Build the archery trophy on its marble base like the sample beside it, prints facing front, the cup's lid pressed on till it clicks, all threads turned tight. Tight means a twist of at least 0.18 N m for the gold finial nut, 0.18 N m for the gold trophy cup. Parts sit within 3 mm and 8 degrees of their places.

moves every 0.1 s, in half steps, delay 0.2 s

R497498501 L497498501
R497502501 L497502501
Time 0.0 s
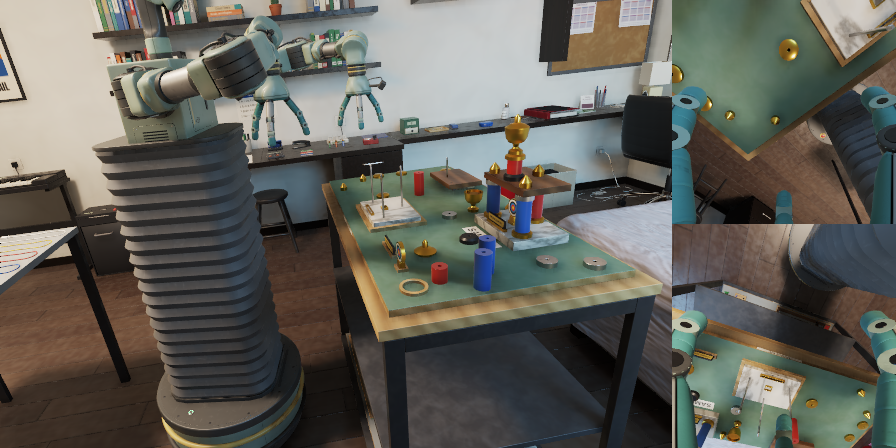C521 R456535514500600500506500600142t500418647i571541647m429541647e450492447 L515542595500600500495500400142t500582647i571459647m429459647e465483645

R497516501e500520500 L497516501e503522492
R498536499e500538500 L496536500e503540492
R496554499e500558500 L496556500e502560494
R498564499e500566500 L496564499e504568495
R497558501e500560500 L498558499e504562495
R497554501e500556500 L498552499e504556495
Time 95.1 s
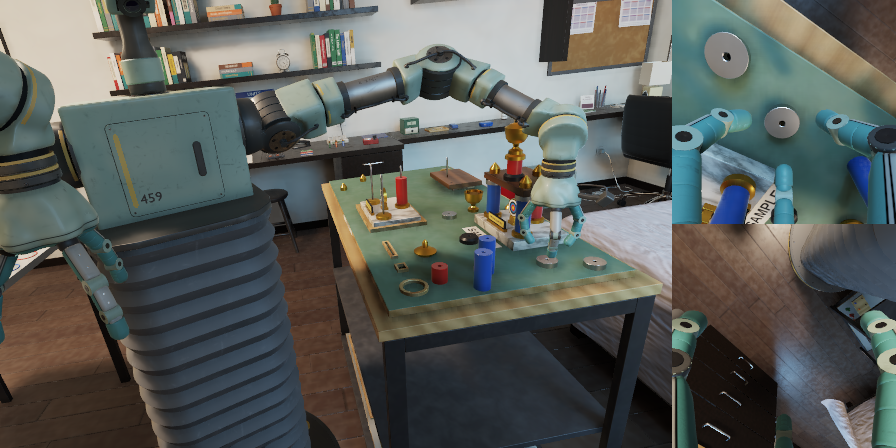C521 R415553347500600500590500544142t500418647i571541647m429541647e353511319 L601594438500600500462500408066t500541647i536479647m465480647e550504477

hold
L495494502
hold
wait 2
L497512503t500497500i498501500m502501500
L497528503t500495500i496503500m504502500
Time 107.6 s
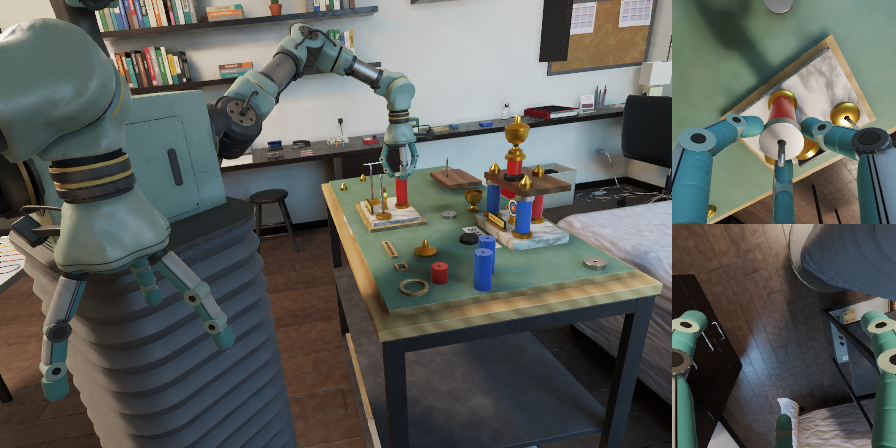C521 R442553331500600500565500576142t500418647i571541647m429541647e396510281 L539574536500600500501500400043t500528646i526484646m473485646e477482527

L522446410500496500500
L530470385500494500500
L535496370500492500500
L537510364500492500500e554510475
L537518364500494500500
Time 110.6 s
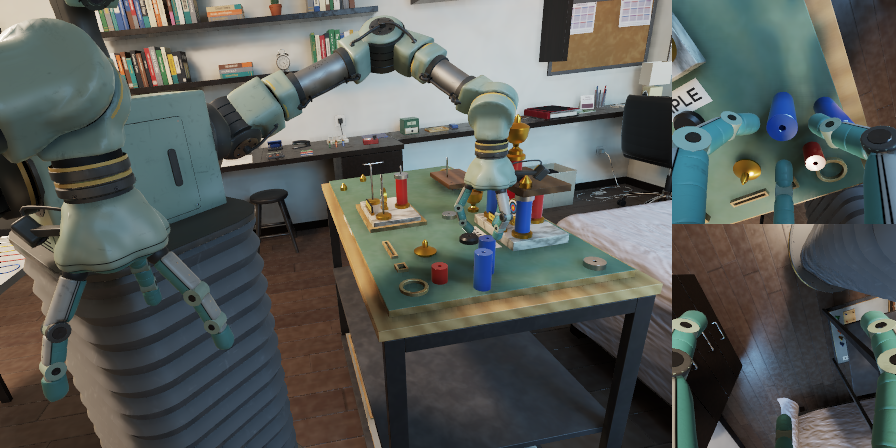C521 R442553331500600500565500576142t500418647i571541647m429541647e396510281 L567583437500600500519500402050t500533646i528484646m471483646e523490480

L496530499t500496500i496502500m504503500
L496520499t500496500i496502500m504503500
Lt500496500i496502500m504502500
Lt500496500i496502500m504502500
Lt500496500i496502500m504502500
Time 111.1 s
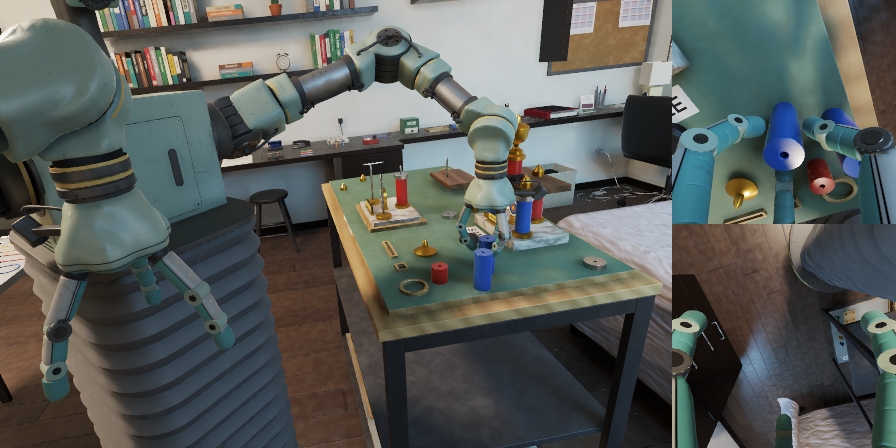C521 R442553331500600500565500576142t500418647i571541647m429541647e396510281 L568592437500600500519500402037t500527646i523487646m477487647e525493478

Lt500496500i496502500m504502500
Lt500498500i501500500m501500500
Lt500496498i493504497m507504497
Lt500490496i486508493m515508493
Lt500486493i480511489m520512489
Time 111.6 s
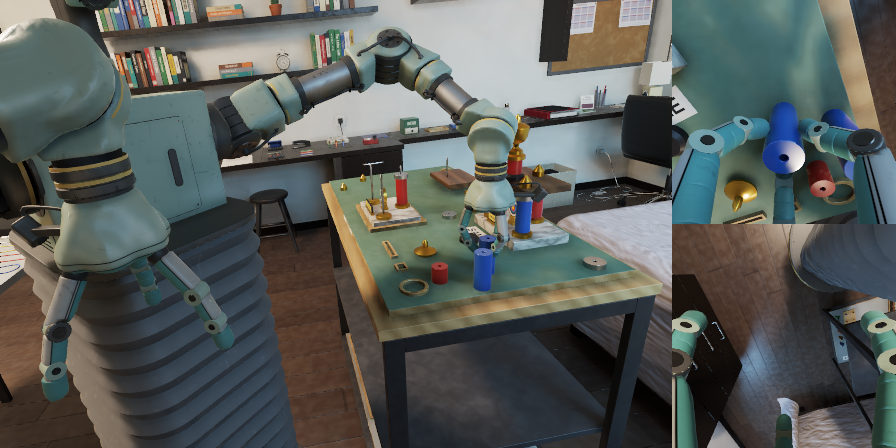C521 R442553331500600500565500576142t500418647i571541647m429541647e396510281 L568592437500600500519500402031t500523646i521488647m480488647e525494478

Li481511490m519511490
hold
L496484500i482510491
L495462502
L486442520
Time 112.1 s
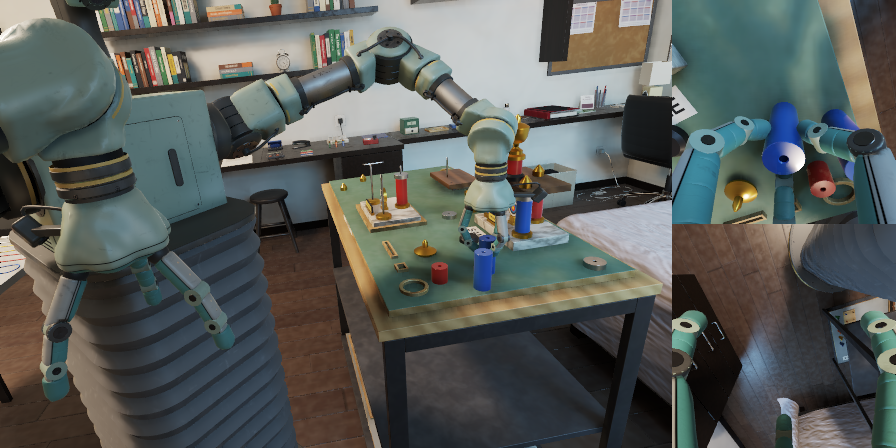C521 R442553331500600500565500576142t500418647i571541647m429541647e396510281 L568592437500600500519500402028t500522645i519489646m481489646e525493478

L469432548
L452432578
L441436597
L436440604
L436444604
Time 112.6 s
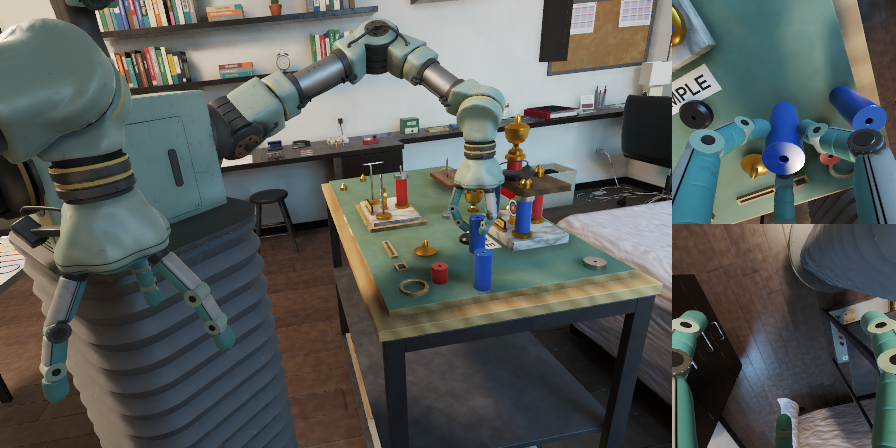C521 R442553331500600500565500576142t500418647i571541647m429541647e396510281 L562580448500600500519500402028t500522645i519489646m481489646e517487492

L436446604e422474584
L435448606e416460571
L435446608
L434444610
L433444612
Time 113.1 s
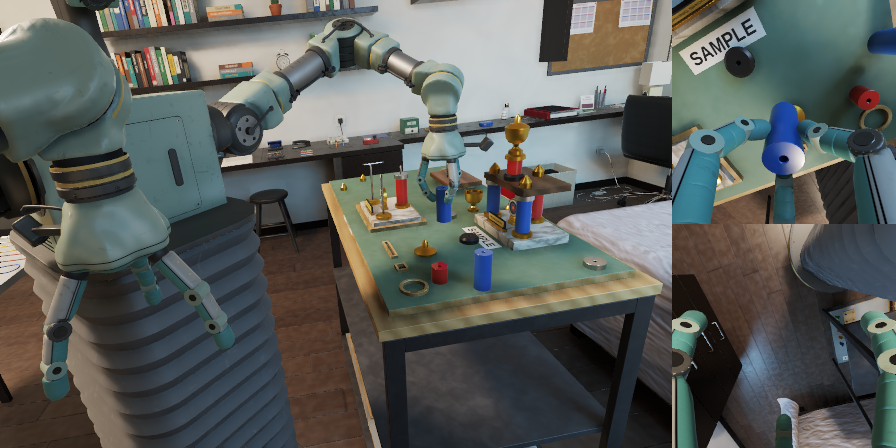C521 R442553331500600500565500576142t500418647i571541647m429541647e396510281 L549569470501600499519499402028t500522645i519489646m481489646e499481511

L433444614
L433444612
L434444610
L435444608
L435444608
